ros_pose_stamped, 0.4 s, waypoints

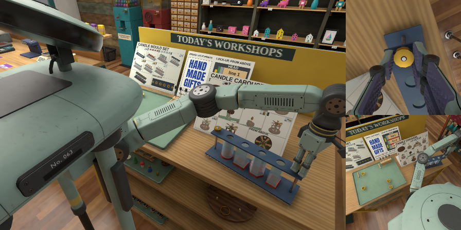R 462 -590 147, 0 0 -100, -85 52 0, 27. Base. Camera -120 -442 652, 72 40 -56, 48 -88 -2
pose: {position: {x: 0.4621, y: -0.5899, z: 0.1468}, orientation: {x: -0.488, y: 0.873, z: -0.001, w: 0.000}}
gripper: {position: 0.0272}
base: {forward: 0.0000, left: 0.0000, turn_left: 0.000}

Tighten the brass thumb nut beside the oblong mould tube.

pose: {position: {x: 0.4623, y: -0.5894, z: 0.1469}, orientation: {x: -0.064, y: 0.998, z: -0.001, w: 0.000}}
gripper: {position: 0.0169}
base: {forward: 0.0002, left: -0.0002, turn_left: 0.000}
